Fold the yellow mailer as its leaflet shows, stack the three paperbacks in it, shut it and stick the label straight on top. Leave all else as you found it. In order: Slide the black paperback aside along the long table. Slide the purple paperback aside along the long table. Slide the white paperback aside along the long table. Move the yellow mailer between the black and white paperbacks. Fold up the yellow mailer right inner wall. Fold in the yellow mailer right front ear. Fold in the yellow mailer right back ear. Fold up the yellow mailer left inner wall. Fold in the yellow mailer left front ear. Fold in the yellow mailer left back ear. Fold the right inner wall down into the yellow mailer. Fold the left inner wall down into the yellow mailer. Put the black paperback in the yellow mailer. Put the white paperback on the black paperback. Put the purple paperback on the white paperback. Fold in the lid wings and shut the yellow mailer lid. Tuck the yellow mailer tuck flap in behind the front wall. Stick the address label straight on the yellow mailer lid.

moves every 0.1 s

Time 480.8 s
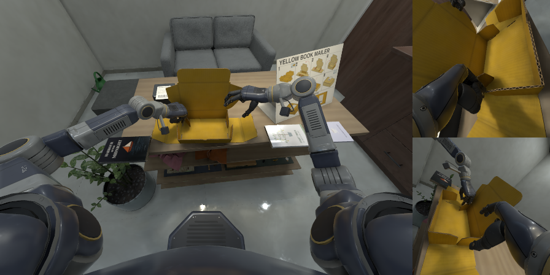C555 R537602359457589516416454530082t515500625i523596626m506598625r490540566l479539559e599605282 L473629366499596529415514449000t521456580i517452625m506456574r490459566l478461560e394578287 E500554

R529496501501499506500t500496499i500502499m500499500r500500501l500500501
R529497501502499506500t500500499i500498499m500495500e506500491
R529500500503499507500e506501491
R528504500502499508500t500504500i500491500m500495500
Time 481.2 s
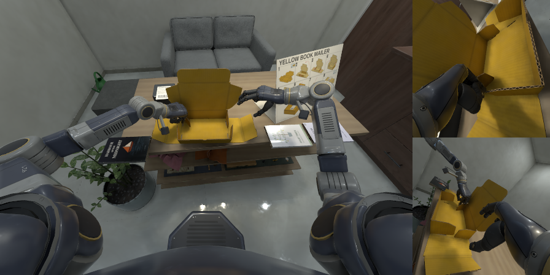C555 R548601359449584518420446527078t515500625i523594625m506593625r490540566l478539560e602606278 L473630366499596529415514449000t521456580i517452625m506456574r490459566l478461560e394578287 E500554

R527510500502500508500t500504500i500495500m500495500
R525516500503500508500t500504500i500495500m500495500
R521520500503500508500t500503500i500495500m500495500
R518522500502500508500t500509500m501495500
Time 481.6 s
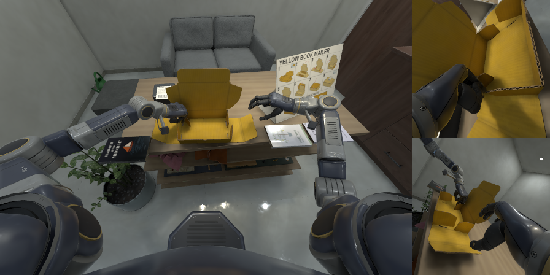C555 R560609359437575521429434524066t515506625i523586625m506586625r490540566l478539560e600610275 L473630366499596529415514449000t521456580i517452625m506456574r490459566l478461560e394578287 E500554

R515522500502500507500t500504500i500495500m501495500 Lm499501501
R513520500502500506500t500508500i500495500m500495500
R512518500502500505500t500503500i500495500m500495500
R510517500502500505500t500503500i500496500m500496500 Lm500501501
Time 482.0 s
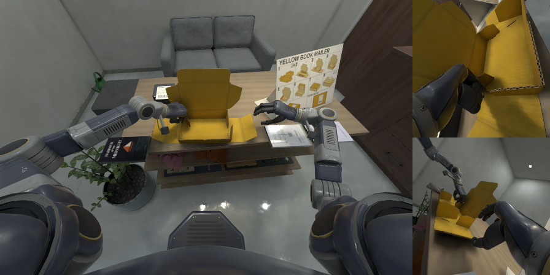C555 R566617359430567524436426522052t515513625i523580625m506580625r490540566l478539560e598612273 L473629366499596529415514449000t521456580i517452625m506457574r490459566l478461560e394578287 E500554

R509515500501500504500t500500499i500499500m500499500
R505516500501499503500t500511499i500495500m500495499r500500498l500500499
R499521500t499500500i500499500m500499500r500500499l501500500
R491523500t500500501r500500501e496504497
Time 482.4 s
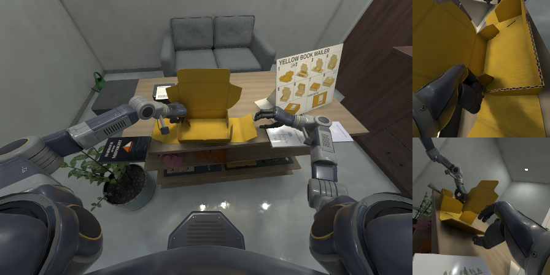C555 R567625359427564524439423520045t515517624i523577625m506577625r490540565l479539559e596613274 L473630366499596529415514449000t521456580i517452625m506457574r490459566l478461560e394578287 E500554

R482517500t500497500r500500501
R475510499 Lm499501501
R470505500
R471499500
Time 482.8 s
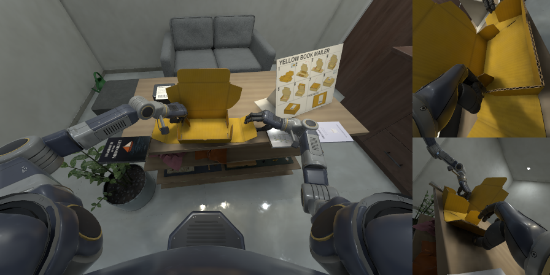C555 R555629359427565524439424520047t515516624i523578625m506578625r490540566l479539560e593617272 L473629366499596529415514449000t521456580i517452625m506457574r490459566l478461560e394578287 E500554

R478489499500500502500
R484482499501500503500t500499500i500501500m500501500
R485477500501499503500
R482474500501498504500m500501500e499499502
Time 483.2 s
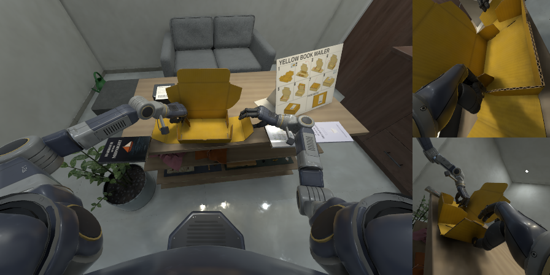C555 R548620359425561524442421519051t514512624i523578625m507578625r490540566l479539560e590619271 L472629366499596529415514449000t521456580i517452625m506457574r490459566l478461560e394578287 E500554

R478475500502497506500m500501500e498499504
R475479499502496507500e495500505
R474485499502495506500e493501506
R474492500501495504500t501503500 Lm499500501
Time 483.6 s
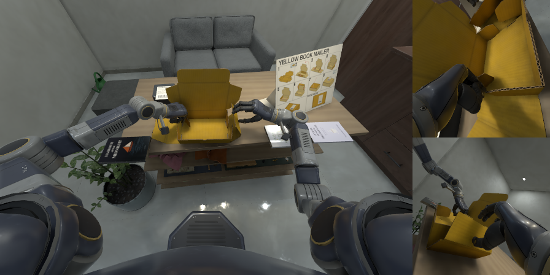C555 R538611358419554521447416513048t514516624i523579625m507579625r490540566l479539560e588619273 L472630366499596529415514449000t521456580i517452625m506457574r490459566l478461560e394578287 E500554

R476497500500495502500t501501501
R481500500500496501500t501499501
R489502500
R505503501500501500500i500499500m500499500
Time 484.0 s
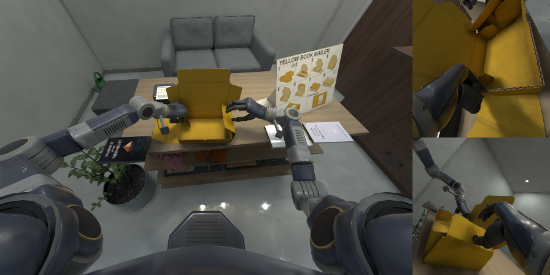C555 R532610358417554517448416511045t515519624i523579625m507579625r490540566l479539560e587619276 L473630366499596529415514449000t521456580i517452625m506457574r490459566l478461560e394578287 E500554

R530503501499504497500 Lm500500502
R550503502498506494500t501495500e519493495
R559504502498506494500t501496500m500499500e523489497
R556509502498505494500t500499500e519488498 Lm499501501
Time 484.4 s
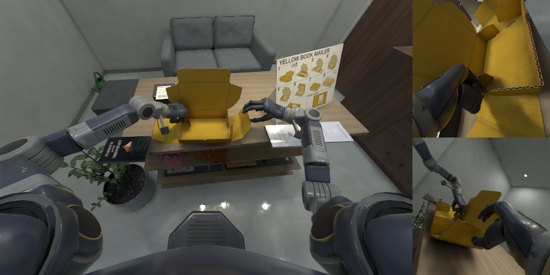C555 R554611359423560522442420517048t516515625i523578625m507578625r490540566l479539560e593616274 L473629366499596529415514449000t521456580i517452625m506456575r490459566l478461560e394578287 E500554

R542521502498504495500t499501500e512492498
R527525501499503496500
R512516501
Lm499502501
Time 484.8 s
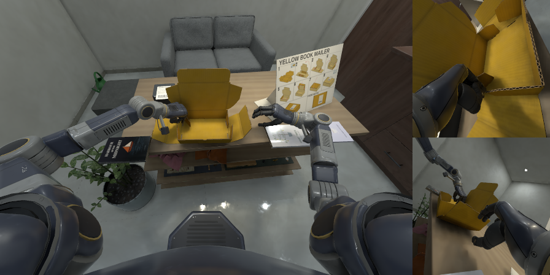C555 R564619359427564524440423520047t515515625i523578625m507578625r490540566l479539560e597614273 L473630366499596529415514449000t521456580i517452625m506456574r490459566l478461560e394578287 E500554

R499500500
hold
hold
hold
R493515494 Lm500500501
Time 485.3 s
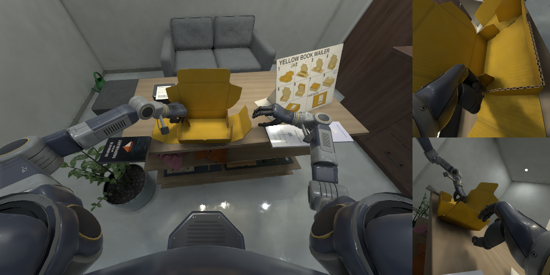C555 R564619359427564524439423520047t515515625i523578625m507578625r490540566l479539560e597614273 L473629366499596529415514449000t521456580i517452625m506457574r490459566l478461560e394578287 E500554

R485525488500499500500
R477506492501496502500
R471483499501493504500
R467478503500491503500
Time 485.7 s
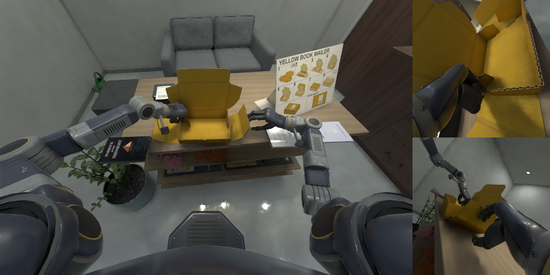C555 R554621356424561521441421516047t515516625i523577625m507578625r490540566l479539560e592617272 L473630366499596529415514449000t521456580i517452625m506457574r490459566l478461560e394578287 E500554

R465482504500490501500e498492517 Lm499500501
R463488503500489498500e498491519
R463494503500489496500i501501500e496490521
R465499503499490492500
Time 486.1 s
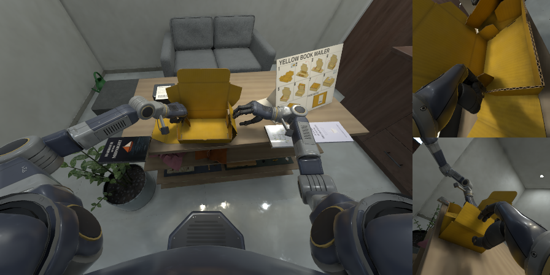C555 R538616356423563508437423506047t515516625i523577625m507578625r490540566l479539560e591613280 L473629366499596529415514449000t521456580i517452625m506456574r490459566l478461560e394578287 E500554

R470503502499491488500i501502500
R480505501499495486500
R489506501499499485500
R495507500500500484500i499500500
